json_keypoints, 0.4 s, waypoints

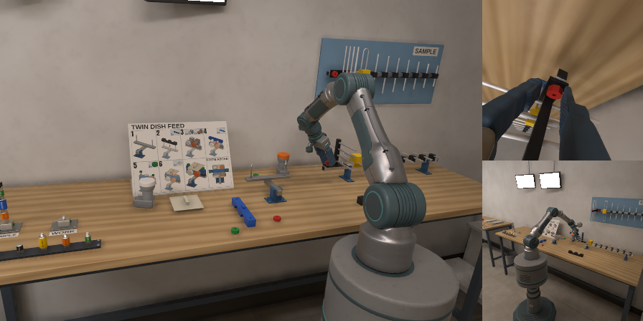R 547 -464 100, -12 -53 -84, 97 -23 0, 36. Base. Camera -313 943 631, 67 -67 -33, -69 -72 5
{"arm": {"points": [561.2, -400.5, 201.0, 519.1, -457.2, 100.0, 574.0, -470.1, 100.0]}, "base": [0.0, 0.0, 0.000]}

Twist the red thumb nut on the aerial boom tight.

{"arm": {"points": [559.2, -401.5, 201.1, 528.1, -459.9, 99.3, 563.7, -467.7, 99.5]}}
